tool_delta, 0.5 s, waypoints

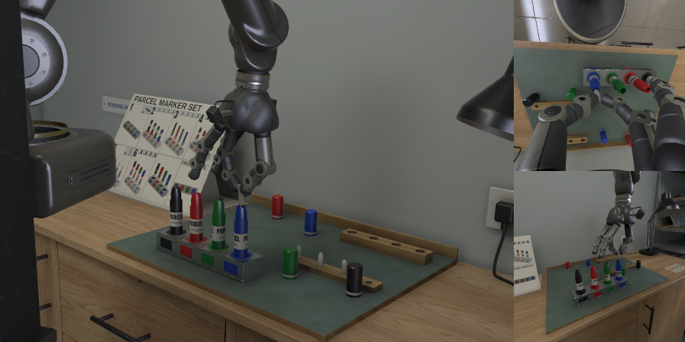R -23 286 1119, -9 99 8, -73 -12 68, 2, tips 0 -14 174, 30 95 176, 0 11 177, -30 96 176. Base. Camera 480, 0 23 97, 100 -2 0

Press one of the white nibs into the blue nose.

R500498523500500500498t500535479i500500500m500448460r500500500 B500500500
